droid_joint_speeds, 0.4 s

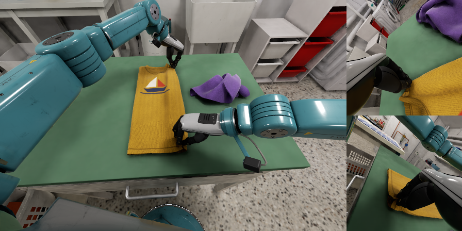R joints 104 40 -103 131 -108 25 -161, 372 24 850, -9 33 -94, 18 93 31, 0, tips 15 38 125, 22 50 126, 6 52 127. L joints 102 11 -80 32 97 -64 -37, 733 123 850, -2 8 -100, -60 79 8, 0, tips 14 -44 123, 21 -48 125, 5 -46 124. Torso joints 166. Base. Head 12 54. Camera 204 15 1208, 57 12 -81, 20 -98 0

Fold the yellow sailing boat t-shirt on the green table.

[0.01, 0.03, -0.02, 0.00, 0.03, -0.01, -0.05, 1.00, 0.000, 0.000, 0.000, 0.000, 0.000, 0.000, 0.000, 0.000, 0.000, -0.02, 0.04, -0.01, 0.11, -0.03, 0.06, 0.14, 1.00, 0.000, 0.000, 0.000, 0.000, 0.000, 0.000, 0.000, 0.000, 0.000, 0.000, 0.000, 0.000, 0.000, 0.00, 0.00]
